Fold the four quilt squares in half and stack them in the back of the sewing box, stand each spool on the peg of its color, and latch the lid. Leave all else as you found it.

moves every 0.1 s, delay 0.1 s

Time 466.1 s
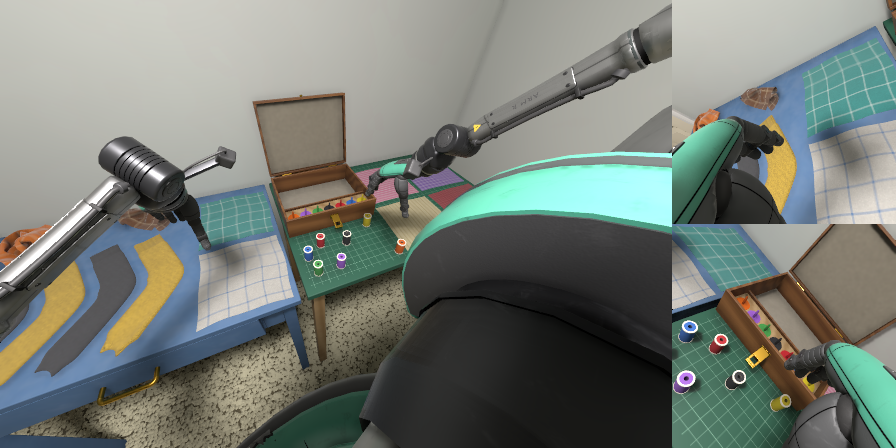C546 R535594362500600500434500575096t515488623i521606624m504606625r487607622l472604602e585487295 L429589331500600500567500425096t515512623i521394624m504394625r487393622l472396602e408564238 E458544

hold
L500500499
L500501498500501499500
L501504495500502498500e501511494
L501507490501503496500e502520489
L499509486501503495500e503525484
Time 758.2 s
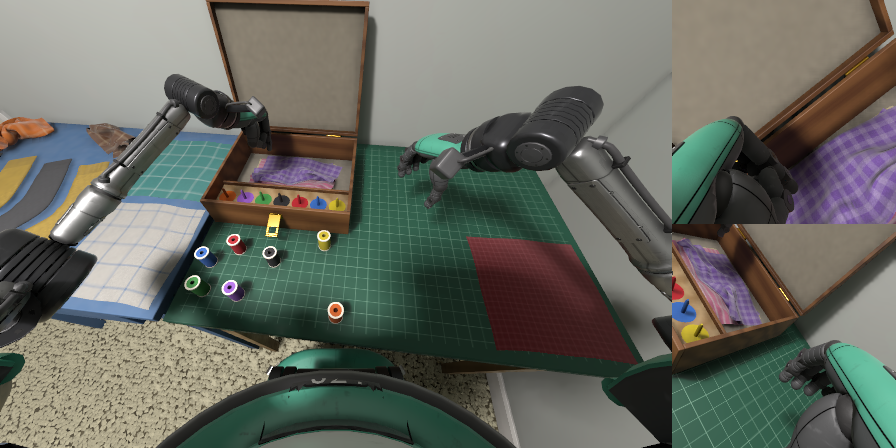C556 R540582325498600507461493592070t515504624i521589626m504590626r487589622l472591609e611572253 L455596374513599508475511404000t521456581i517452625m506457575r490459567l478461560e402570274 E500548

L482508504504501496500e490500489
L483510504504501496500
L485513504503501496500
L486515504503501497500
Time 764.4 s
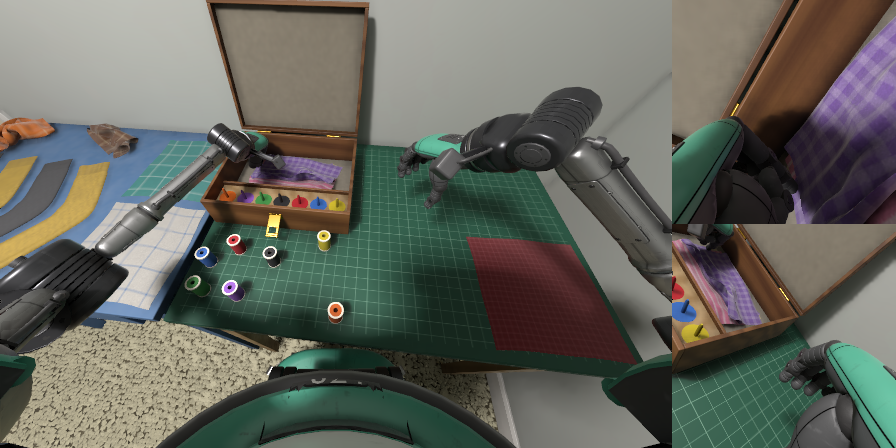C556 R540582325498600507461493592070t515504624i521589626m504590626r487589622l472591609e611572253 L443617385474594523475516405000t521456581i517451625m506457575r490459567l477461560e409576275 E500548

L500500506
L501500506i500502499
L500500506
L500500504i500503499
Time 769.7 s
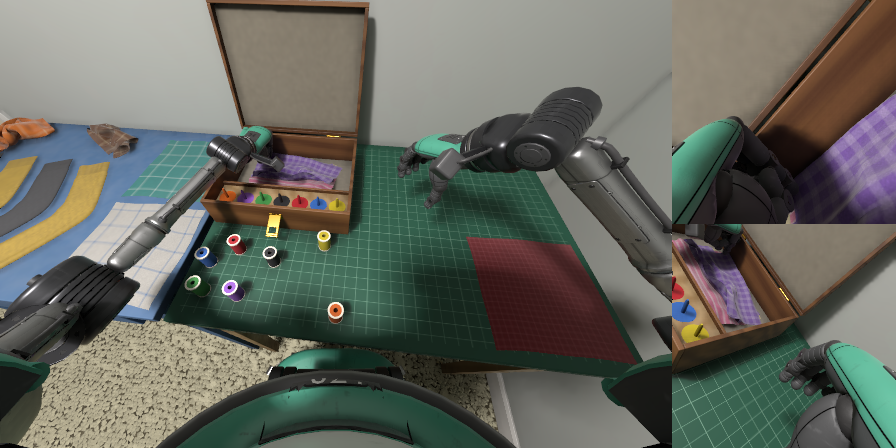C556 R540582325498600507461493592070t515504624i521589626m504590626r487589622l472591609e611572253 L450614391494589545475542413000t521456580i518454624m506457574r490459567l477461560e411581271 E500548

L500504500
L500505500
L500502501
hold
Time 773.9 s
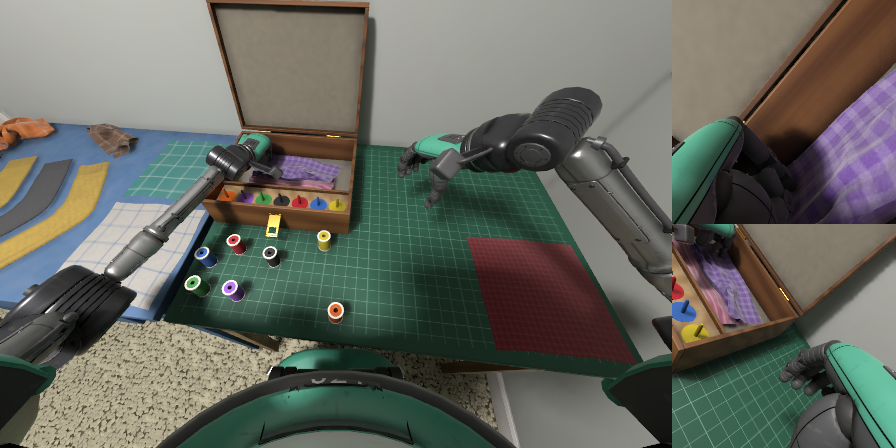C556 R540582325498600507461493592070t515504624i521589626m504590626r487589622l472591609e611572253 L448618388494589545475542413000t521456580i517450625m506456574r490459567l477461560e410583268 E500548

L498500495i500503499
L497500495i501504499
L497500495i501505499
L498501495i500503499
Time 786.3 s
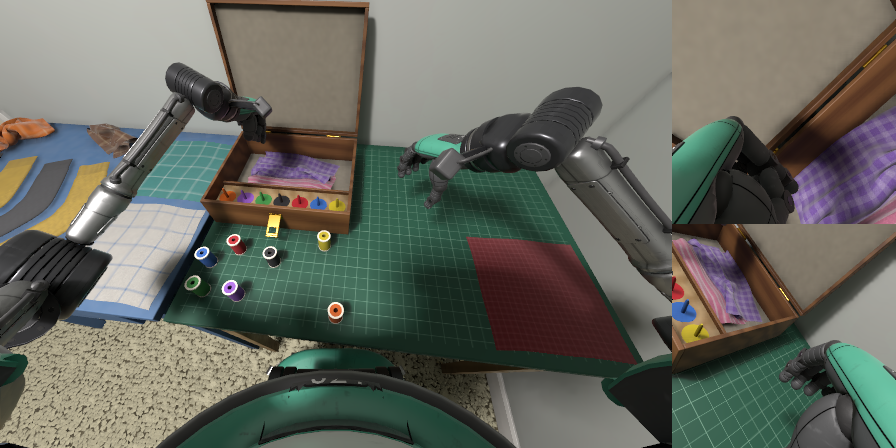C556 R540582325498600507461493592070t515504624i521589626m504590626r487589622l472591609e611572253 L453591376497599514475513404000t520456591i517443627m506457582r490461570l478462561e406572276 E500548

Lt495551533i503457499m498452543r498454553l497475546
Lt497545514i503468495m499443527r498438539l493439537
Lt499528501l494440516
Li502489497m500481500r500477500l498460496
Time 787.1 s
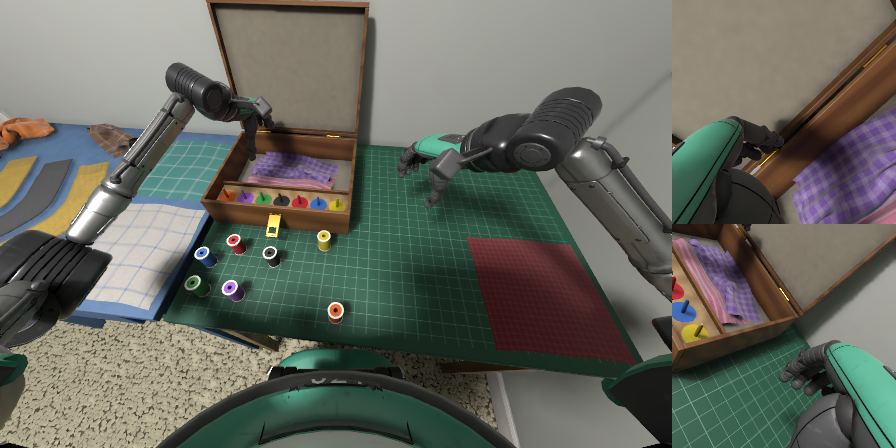C556 R540582325498600507461493592070t515504624i521589626m504590626r487589622l472591609e611572252 L453591376497599514475513404096t515512623i521395624m504394625r488394622l472398604e406572276 E500548

R500484499e499484498 L499483500e505487497
R500477499501500500500e498478497 L500476500e508482497
R500473499e498477499 L500473499e508481497
R500475500e498478500 L500475499500500500500e507481497
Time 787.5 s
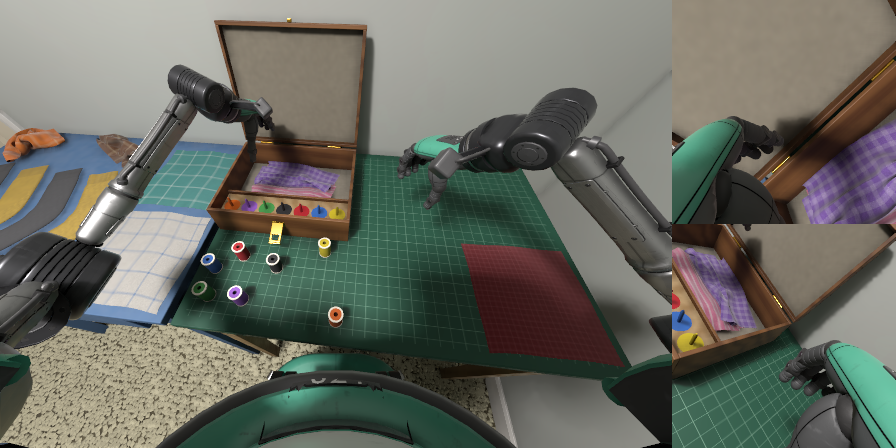C554 R540581328498600508461492592070t515504624i521589626m504590626r487589622l472591609e610573256 L453589379497599515475513404096t515513623i521394624m504394625r488393622l472396603e409573279 E500548

R500479500e498479498 L500480500e506481497
R500481500e498480497 L500482500e505481497
R500482500e498480497 L500482500e505481497
R500482500e498480497 L500482500e506482497
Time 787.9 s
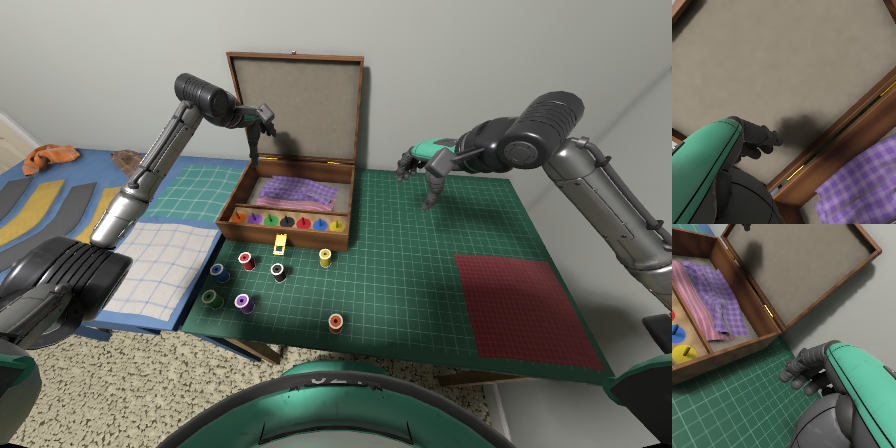C553 R540582331498600508461492592070t515504624i521589626m504590626r487589622l472591609e609573258 L453590382497599515475513404096t515513623i521394624m504394625r488393622l472396603e411574281 E500548

R500482500e498480497 L500483500e506482497
R500484500e498480496 L500485500e506483497
R500491500499500500500e499484495 L500492500e507487496
Le505495497
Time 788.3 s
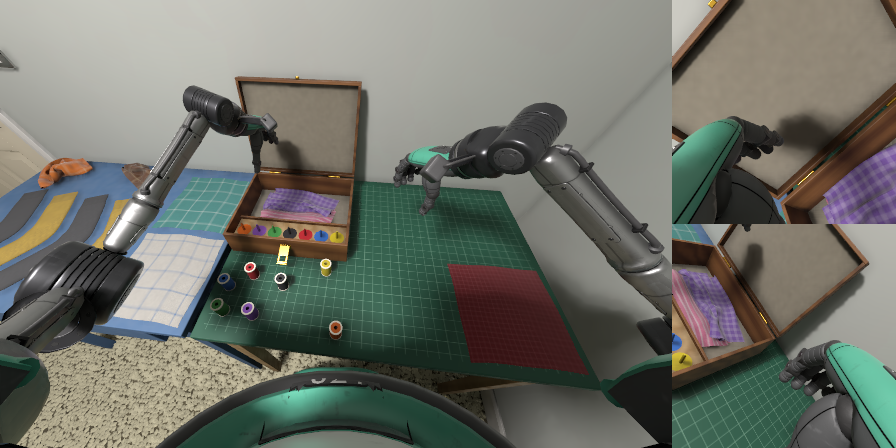C551 R540584334498600508461492592070t515504624i521589626m504590626r487589622l472591609e609575259 L453592385497599515475514404096t515513623i521394624m504394625r488393622l472396603e413577282 E500548

L500501500
hold
hold
hold
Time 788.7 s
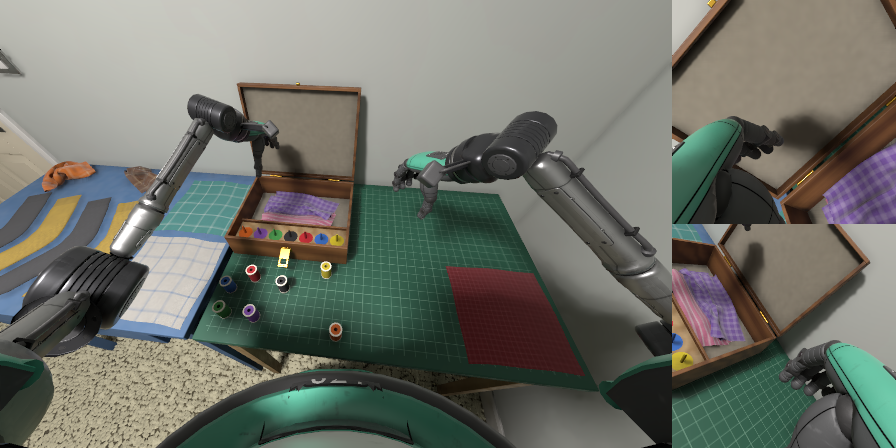C551 R540586334498600507461493592070t515504624i521589626m504590626r487589622l472591609e609575258 L453595385497599514475513404096t515513623i521394624m504394625r488393622l472396603e415577282 E500548

R502500500i500502500r500499500l500499500 L504498496499500500500t500496501i500504501m500505500r500505500l500503502
R504502501500499500500t501506500i500499500m500499500 L509499492499499499500t500490501i500510501m500510500r500510500l500508504
R507504501t500502500i500500499m500498500 L516500489499498499500t500487501i500512501m500512500r500512500l500509505
R509506501500499500500t500505500i500499500 L520500485499497499500t500487500i500512500m500512500r500512500l500508504
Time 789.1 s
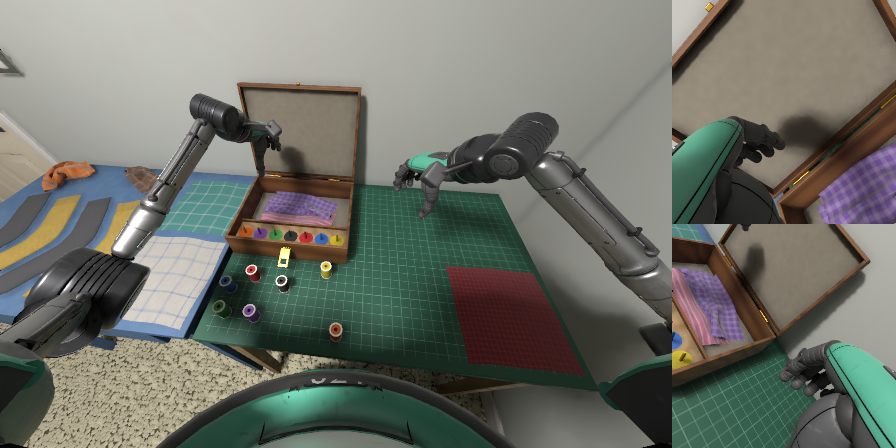C551 R541587335498600507460493592066t515508624i521588626m504589626r487589622l473587610e610575257 L457595382498599513477512404084t515503624i521404626m504403625r488402622l472403606e416578281 E500548

R511508502500498500500t500498500 L524500482499496499500t500495501i500501500m500501500r500506500l500504502
R512509502499498500500i500499500 L527502479498496498500t500483500i500508500m500505500r500506500l500504502
R512509502499498500500 L529503478498496498500t500497500i500503500m500504500r500503500
R511509502500498500500 L528504478498496499500t500490500i500505500m500504500
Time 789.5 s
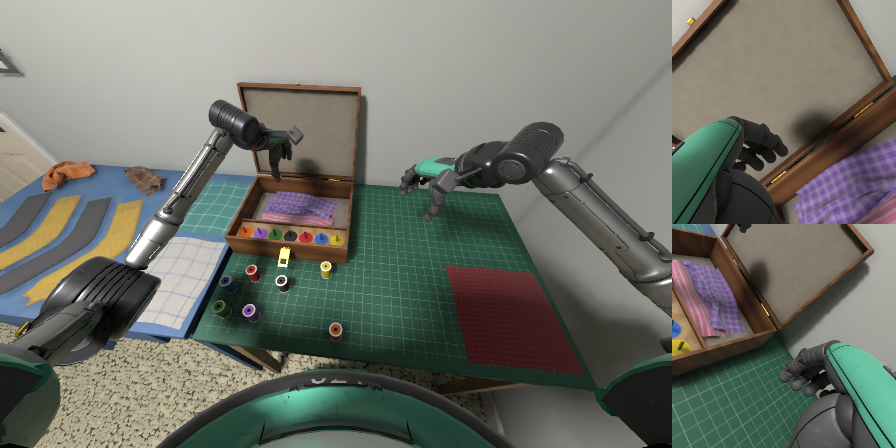C551 R546590335498600506458494591066t515506624i521588626m504588626r487589622l473586610e612574254 L466595375500599512482511402065t515490625i521412626m504409625r488410622l472409608e418581280 E500548

R511510502500498500500 L527504479498496499500t500505500i500499500m500502500
R511510502499498500500 L527504478498496498500
R510510502499498500500 L527504478498496498500
R510510501500498500500 L527505478498496498500
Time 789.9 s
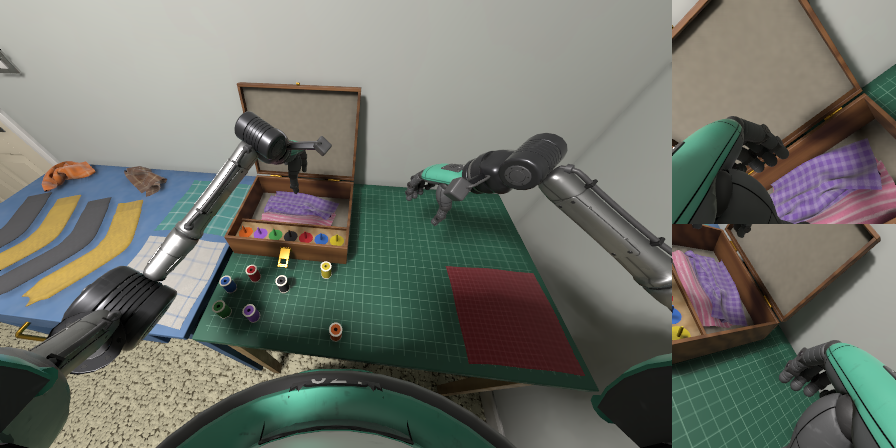C551 R551595336498600505455495589067t515506624i521587625m504588626r487589622l473586610e614572250 L480597364502600509490509401066t515493625i521412626m504412625r488411622l472410609e423587277 E500548

R510511501500498500500 L527506478498496499500
R509510501500498500500 L526506478498496499500
R509510501499498500500 L526506478498496499500
R509510501499498500500 L526507478498497499500
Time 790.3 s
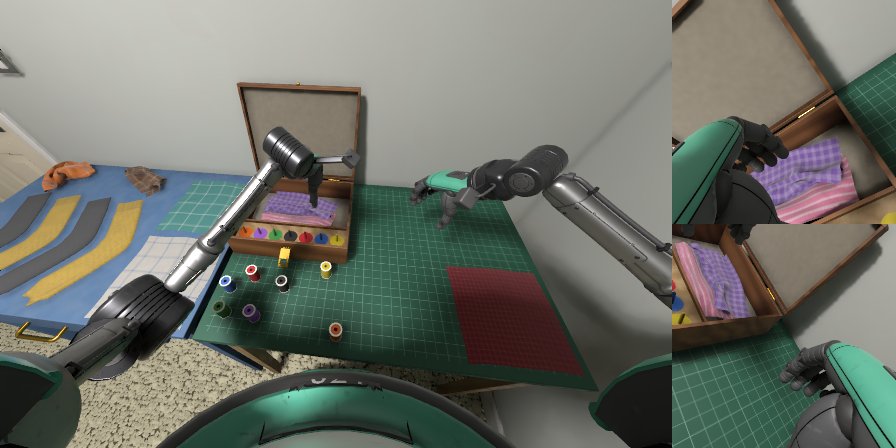C551 R555600337498600504452495588067t515506624i521587625m504588626r487589622l473586610e616571247 L491600354503600507496507400066t515493625i521412626m504412625r488411622l472410609e430590275 E500548

R509511501499498500500 L525507478498497500500
R508511501 L525508477498497500500e509502501
R507511501500498500500 L525509477498497500500e505498505
R507511501499498500500 L525510478498497500500e505496506
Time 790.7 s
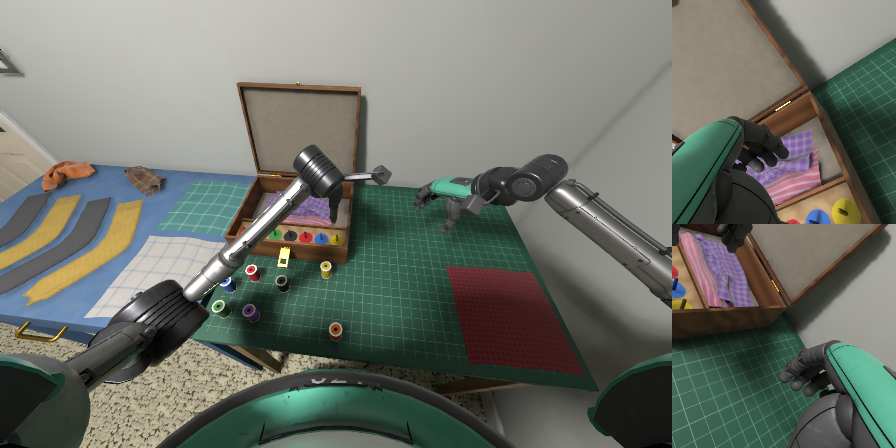C551 R558605337497600503449496586067t515506624i521587625m504588626r487589622l473586610e617570245 L502603344503600504501504400066t515493625i521412626m504412625r488411622l472410609e434591275 E500548

R508511501499498500500 L525511478498497500500e508497505
R507512500 L524513478498496500500e512501501
R507512500500499500500 L524514477498496500500
R507511500499498500500 L524513477498497500500
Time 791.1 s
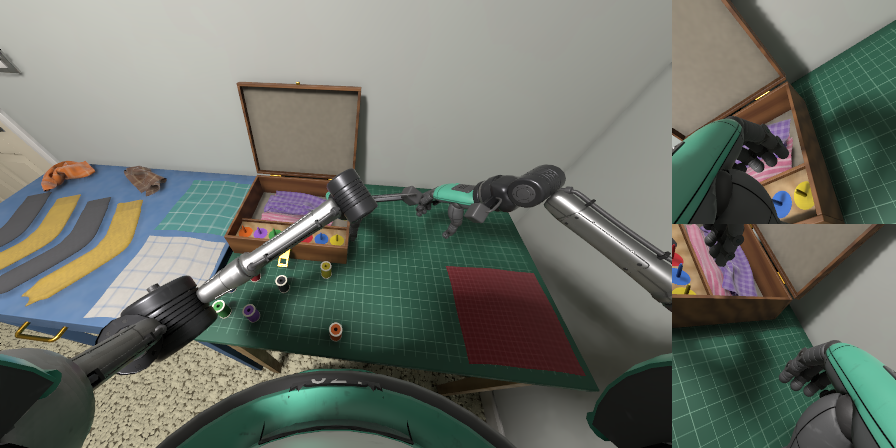C551 R562610337497600502447497585067t515506624i521587625m504588626r487589622l473586610e617570243 L513609334503600502507502400066t515493625i521412626m504412625r488411622l472410609e439592276 E500548

R506510500 L521512480498498500500
R504509500500499500500 L518511483498498500500
R503507500500499500500 L513509486499498500500
R502505500 L509506491
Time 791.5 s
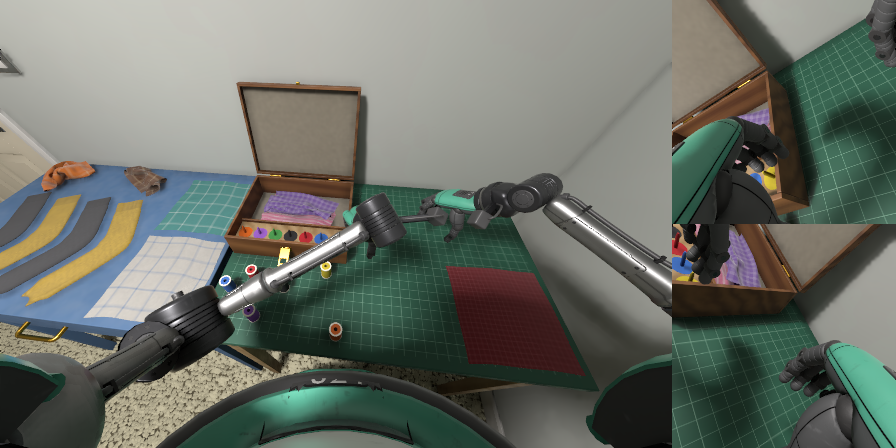C551 R564614337497600501446498584067t515506624i521587625m504588626r487589622l473586610e617571243 L521614326503600500510500401066t515493625i521412626m504412625r488411622l472410609e445594273 E500548

R501502500 L504503495
hold
L500499500
hold
B500500499
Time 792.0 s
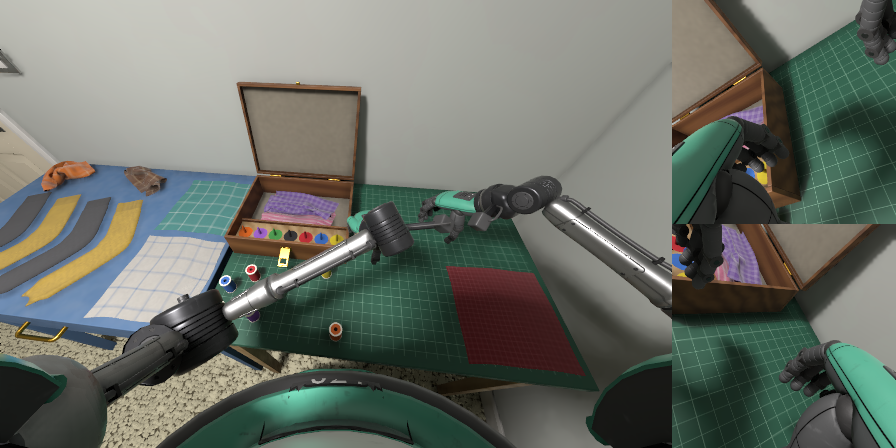C551 R564615338497600501445498584067t515506624i521587625m504588626r487589622l473586610e617571242 L522615325503600500510500401066t515493625i521412626m504412625r488411622l472410609e446594272 E500548

B500497492
B500491478
B499485463
B498480450
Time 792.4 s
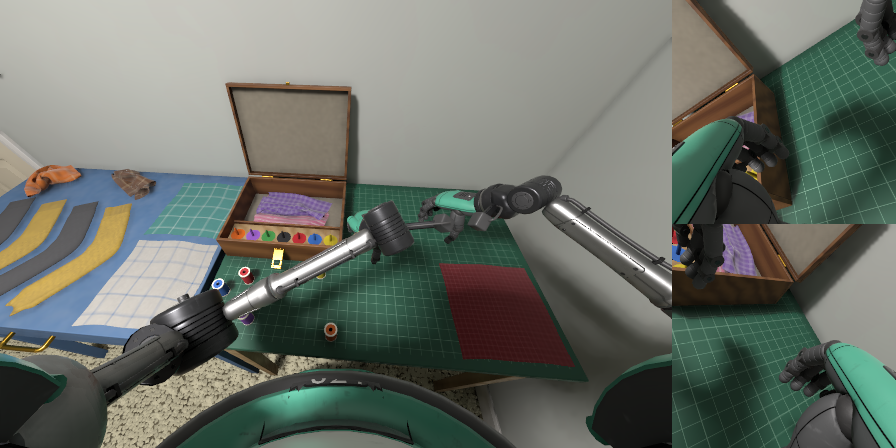C551 R565615337498600501445498584067t515506624i521587625m504588626r487589622l473586610e618571242 L523614325504600500510499401066t515493625i521412626m504412625r488411622l472410609e447594272 E500548

B498476440
B497473433
B497472430
B497473431
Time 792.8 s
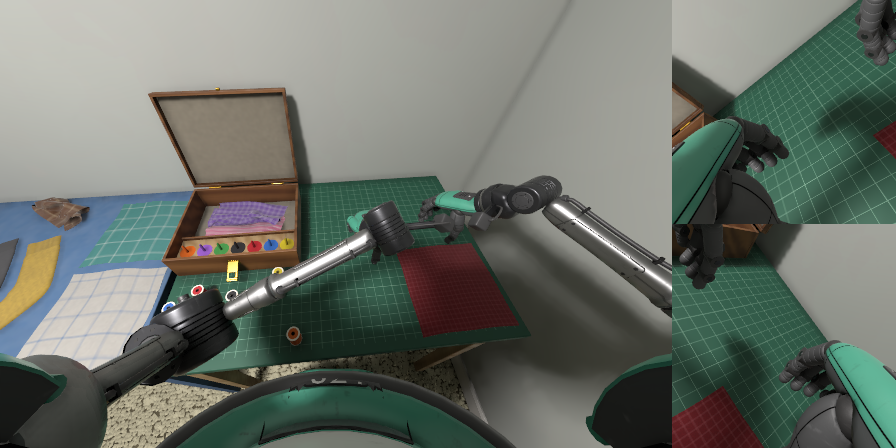C551 R564615337497600501445498584067t515506624i521587625m504588626r487589622l473586610e617571242 L522615325503600500510500401066t515493625i521412626m504412625r488411622l472410609e446594272 E500548

B498475437
B498478446
B499483458
B499490473
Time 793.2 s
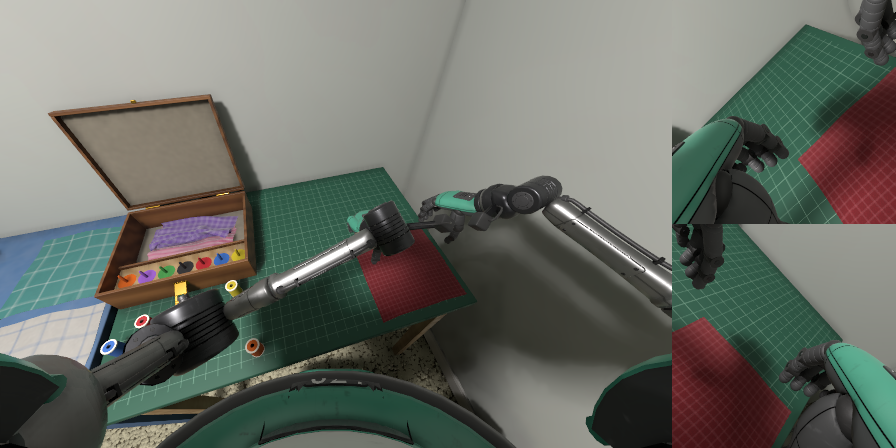C551 R564615338497600501446497584067t515506624i521587625m504588626r487589622l473586610e615571244 L522615325503600500510500401066t515493625i521412626m504412625r488411622l472410609e444594272 E500548

B500496488
hold
hold
hold
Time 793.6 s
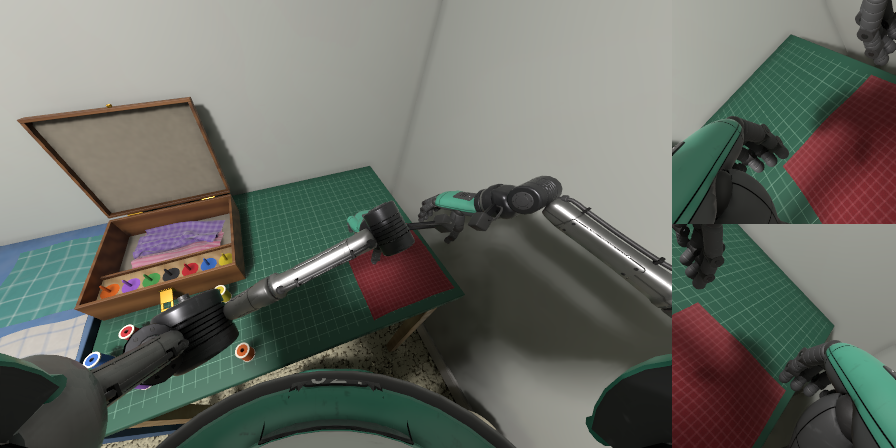C551 R564615338497600501445498584067t515506624i521587625m504588626r487589622l473586610e618571242 L522614325503600500510500401066t515493625i521412626m504412625r488411622l472410609e447594272 E500548

hold
hold
hold
hold
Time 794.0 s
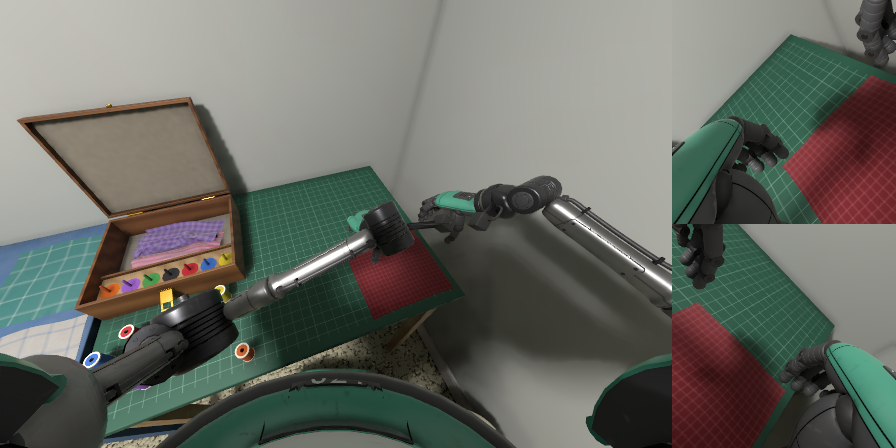C551 R564615338497600501445498584067t515506624i521587625m504588626r487589622l473586610e617571243 L522615325503600500510500401066t515493625i521412626m504412625r488411622l472410609e446594272 E500548

R499503500 L500503500
R500507501 L501507501
R500512502499500500500 L501512501
R499516503 L501515501
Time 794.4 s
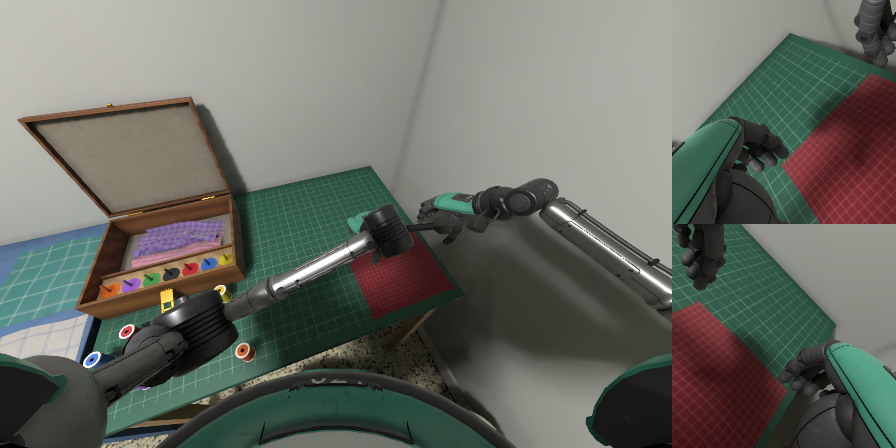C551 R564617338497600501445498584067t515506624i521587625m504588626r487589622l473586610e617571243 L522617325503600500510500401066t515493625i521412626m504412625r488411622l472410609e446595272 E500548

R498519503499500499500 L501519502
R499522502 L501521502500499500500
R499522502499500499500 L500522502
R499523501 L501522501500500501500
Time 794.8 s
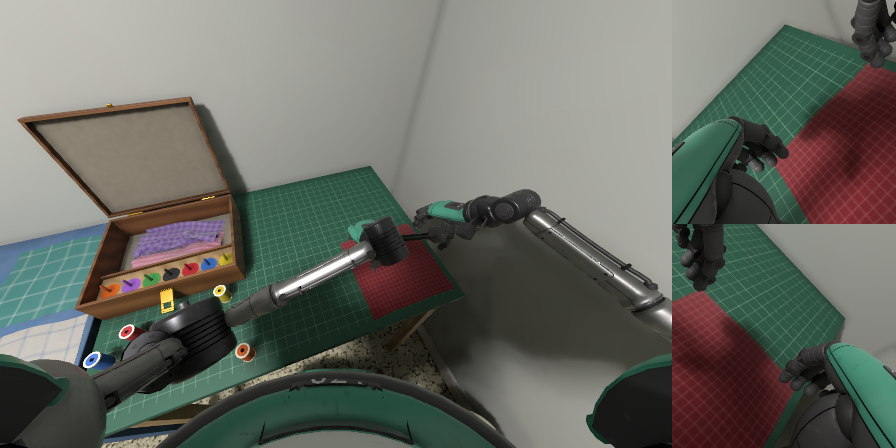C551 R564627339498600498445500584067t515506624i521587625m504588626r487589622l473586610e613576244 L523626326503600500511499401066t515493625i521412626m504412625r488411622l472410609e446596269 E500548

R499522502 L501522501
R499523501499500500500 L501522501
R500523501 L501523501
R500522501 L501523501e500501498
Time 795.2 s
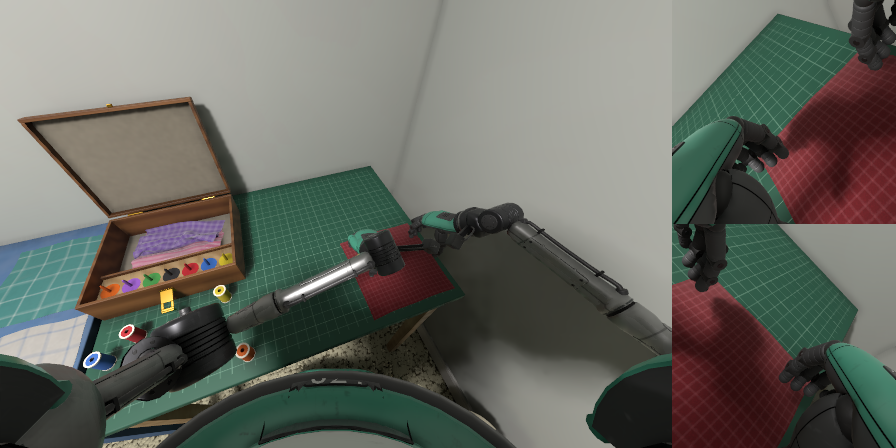C551 R563636340498600497445501584067t515506624i521587625m504588626r487589622l473586610e611579244 L523635326502600500511499401066t515493625i521412626m504412625r488411622l472410609e446597268 E500548

R499520501 L501520501e500500499
R500517501 L500517502e500501499
R500513500 L500513500
R500509499 L500509500
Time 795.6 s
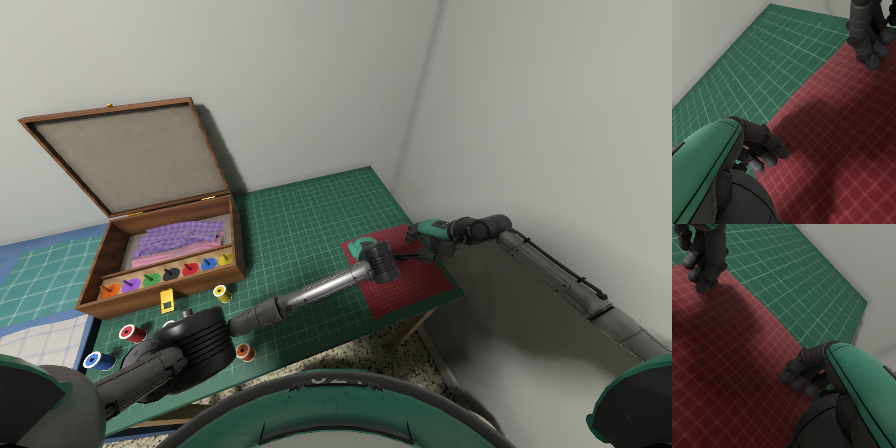C551 R563644340498600497445502584067t515506624i521587625m504588626r487589622l473586610e608582245 L524644327502600500511499401066t515493625i521412626m504412625r488411622l472410609e446598267 E500548

R500504500
hold
L500500500
hold
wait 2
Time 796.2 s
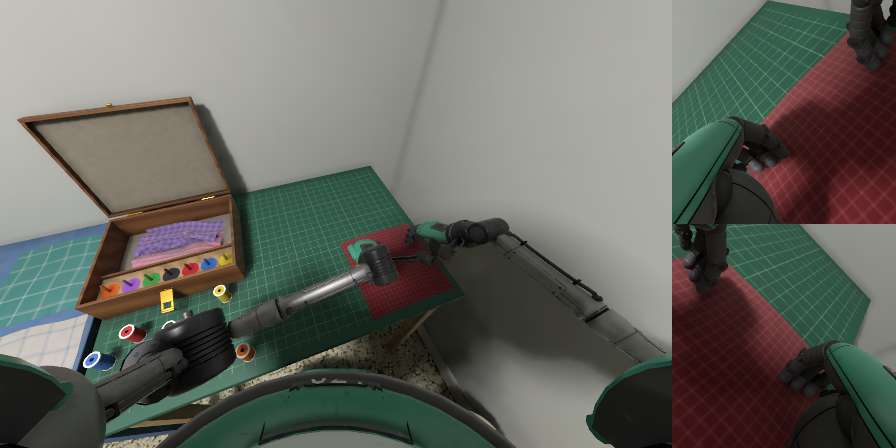C551 R563646340498600497445501584067t515506624i521587625m504588626r487589622l473586610e608583245 L524645327502600500511499401066t515493625i521412626m504412625r488411622l472410609e446598267 E500548

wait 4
R500501500
L500501500
R500502500 L500502500
R500502500
R500502499 L500501500
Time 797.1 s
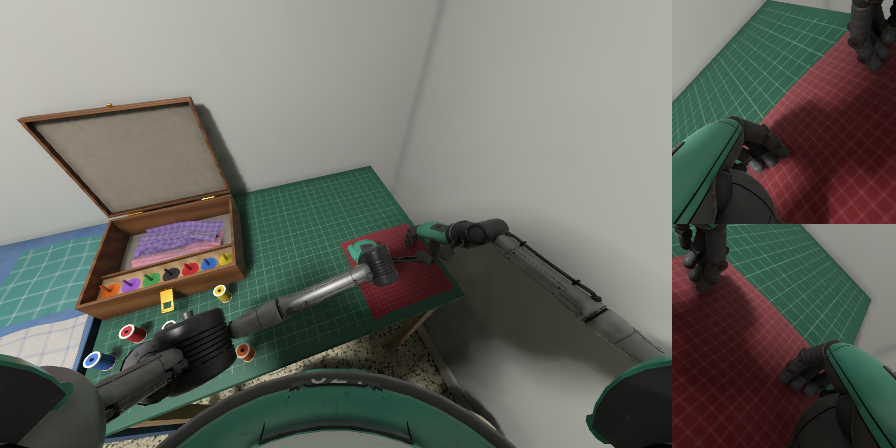C551 R563647340498600497445501584066t515506624i521587625m504588626r487589622l473586610e607583245 L524646327502600500511499401066t515493625i521412626m504412625r488411622l472410609e446598267 E500548

R500502499 L500502500
L500502500
R500502500 L500502499
R500503500
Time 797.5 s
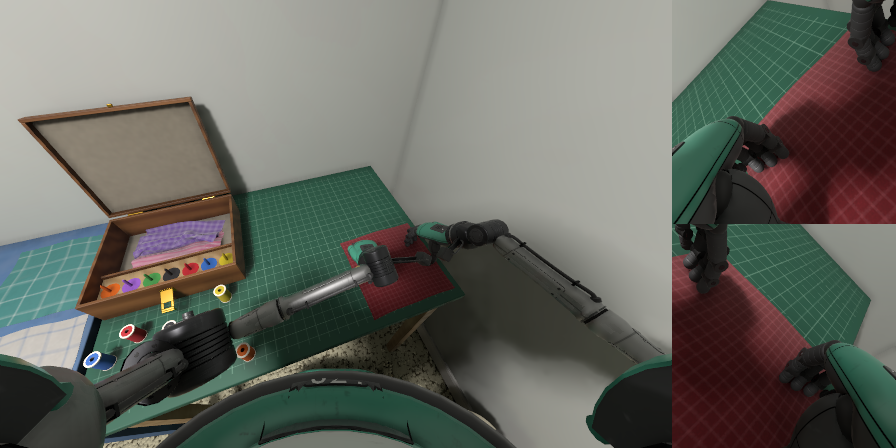C551 R564647340498600498445501584067t515506624i521587625m504588625r487589622l473586610e607583245 L524646327502600500511500401066t515493625i521412626m504412625r488411622l472410609e447598267 E500548

hold
L500502500
R500502499m500501500
hold
Lm500500501
R500502500
hold
hold
Rm500500501
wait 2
R500503499t500505500i500495500m500495501r500495500l499499499 L500503499t500497500i500504500m500506501r500506500l500506500
R500503498t500511500i500489500m500489500r500489500l499493499 L500502498t500491500i500510500m500511500r500511500l500512500
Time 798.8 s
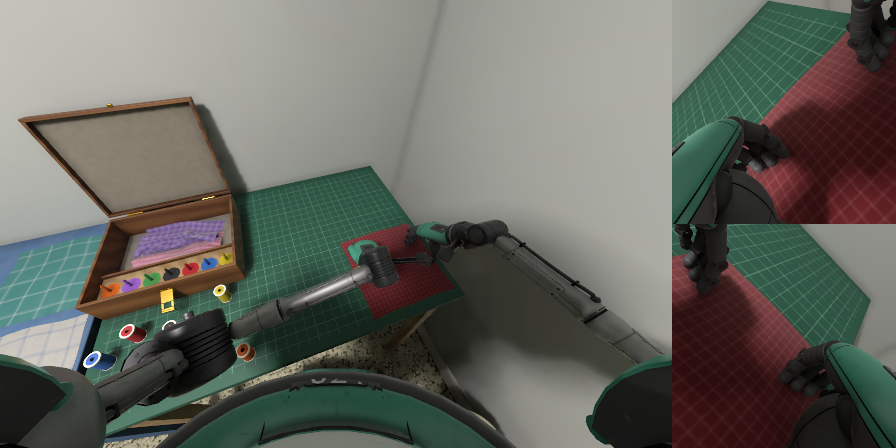C551 R564647340498600498445501584067t515506624i521587625m504588625r487589622l473586610e607583245 L524646327502600501511500401066t515493625i521412626m504412625r488411622l472410609e447598267 E500548

R501502497t500512500i500488500m500488500r500488500l499493499 L501502497t500490500i500511500m500512500r500512500l500512500
R502503496t500510500i500494500m501500500r500490500 L501503496t500491500i500511500m500499500r500506500l500505500
R502503496t500503500m500498500r500496500l500498499 L501503495t500497500i500505500r500505500l500503500
R502502495t500507499i500497500m500496500r500498500l500497500 L501502495t500497500i500504500l500502500
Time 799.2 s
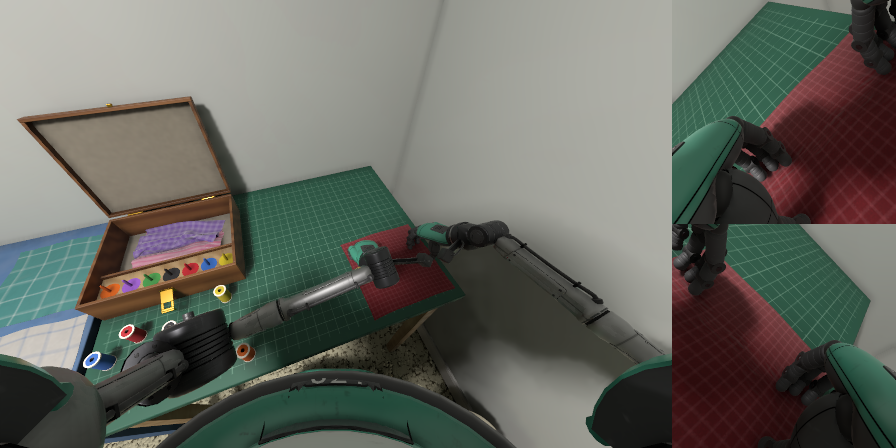C551 R564647339498600498445500584047t515518625i521576625m504584625r487575622l472578609e608583244 L524646326502600501511501401048t515483625i521425626m504416626r488423622l472422609e447598266 E500548

R501502496t501508498i500495499m500493499r500499500 L501502497t500501500m501501500
R501503497i500495499m500493499r500498500l500497500 L502503497t500496499i500504499m501504500
R501503497t500506499i500495499m500493499r500496500l500497500 L502502496t501491499i500506499m501506500r500501500l500501500
R500500500500500500500t499496502i500501501m500499501r500500499l500500499 L500500500500500500500t501490498i500506499
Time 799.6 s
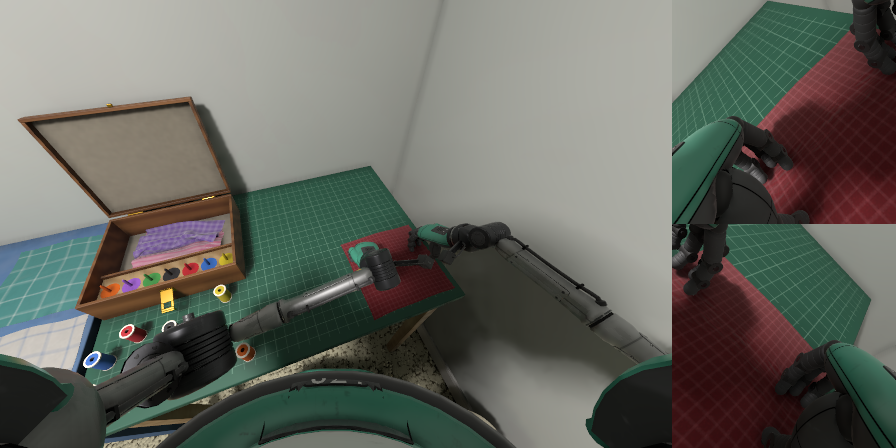C551 R564647338498600498445500584035t516526623i521571625m504581625r488573622l472575609e609583243 L525646325502600501511500401045t515480624i521429625m504413625r488426622l472424609e447599266 E500548

Rt499495502m500501501r500500499l501500500 Li500504499m500507499r500502500l500502500
Rt500501500i500499500m500499500r500499500l500499500 Lt500495499i500504499m500506499r500503500l500503500
Rt500508499i500494499m500497500r500497501l500497500 Lt500496500r500504500l500503500
Rt501509498 Lt500497500i500503500m500503500l500503500
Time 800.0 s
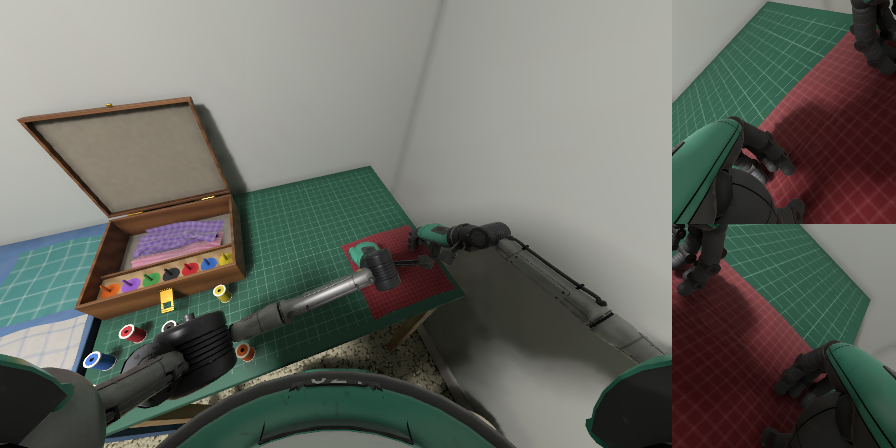C551 R564647339498600498445500584036t515524624i521572625m504579625r488572621l473574609e608583243 L525646326502600501511501401030t516472623i521434624m504420625r488428622l472426609e447599266 E500548

Rt500494500i500504500m500496500r500501500l500502500 Lt499509502i500494502m500503501r500499500l500499500
R500500500498500499500t499485501i500512501m501500500r500509500l500509500 L500499500498500500500t499516502i500485502m500499501r500490500l501491500
R500499500496500497500t499483501i500513500m500503500r500511500l500510500 L500498501495500500500t499516501i500485501m500497501r500489500l500489500
R500499500496500497500i500508500l500507500 L500499501495500499500m500497500
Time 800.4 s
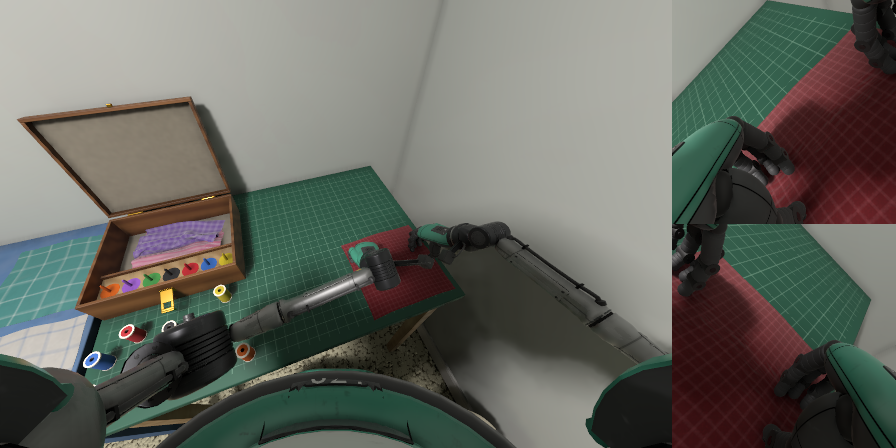C551 R564647339499600497445502584041t515520624i521575625m504578625r488575622l472578609e608583245 L525646326502600499511498401041t515481625i521426626m504422625r488425622l472423609e447598266 E500548

Ri500503500m500503500l500503500 Li500495500
L500500500i500498500m500498500
hold
Rm500502501
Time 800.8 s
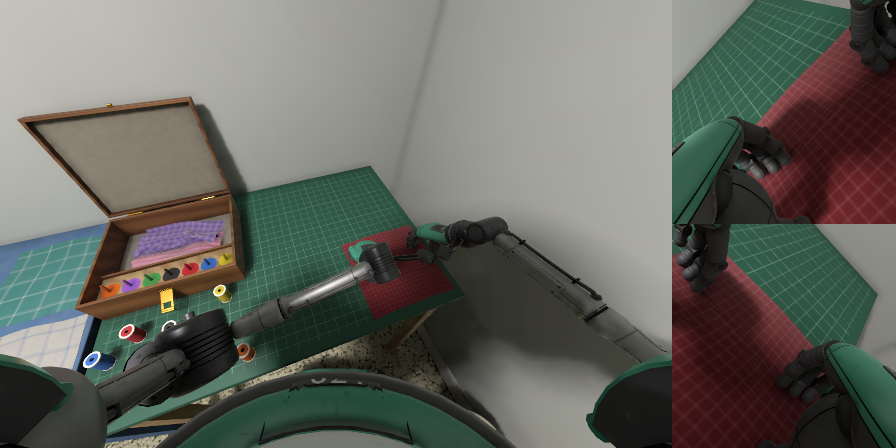C551 R564647338501600494446506584052t515513624i521580625m504580625r487581622l472583609e608583245 L525646326503600495511495401052t515487624i521420625m504420625r488420622l472418609e447598266 E500548

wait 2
Li501499499
L500500500
hold
L500501501
Li499501501
Lm500498500
L500500500
Rm500503500
hold
R500501500m500503501 L499501500m500501500
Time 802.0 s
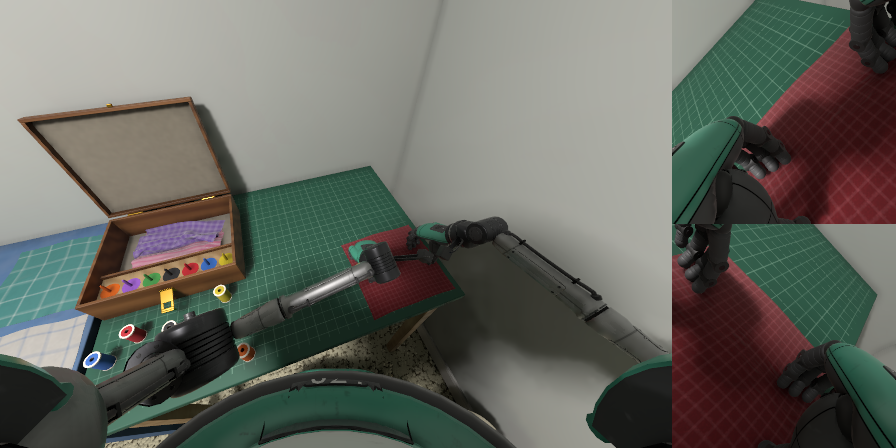C551 R564647338501600494446506584053t515513624i521580625m504581625r487581622l472583609e608583245 L525646326503600496511495401053t515487624i521420626m504419625r488420622l472418609e447598266 E500548

L499502500
R500502500
Li500500499
L500502500
hold
L500502499
R500503500 Li500500501
Lm500501501
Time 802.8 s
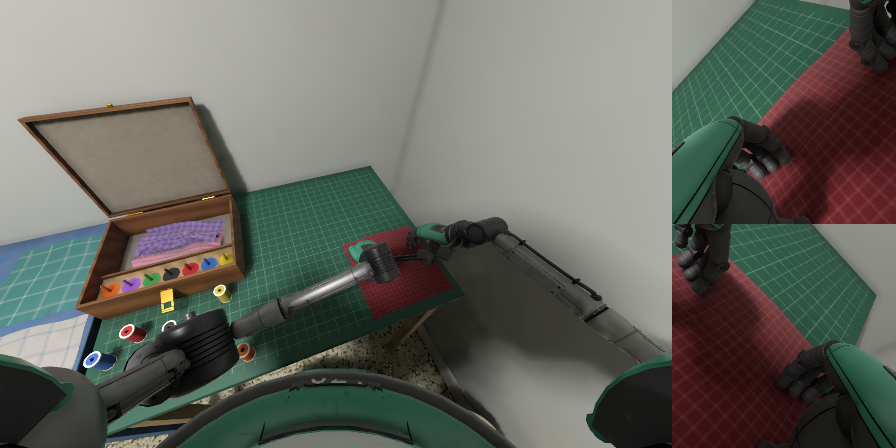C551 R564647339501600495445505584052t515513624i521580625m504580625r487581622l472583609e608583245 L525646326503600496511496401053t515487624i521419625m504419625r488420622l472418609e448598267 E500548

R500502500
L500503500
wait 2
Rm499504501
R501502497 L501503497
R502502495 L501502495
R503503494m500503501 L502502493i500500499
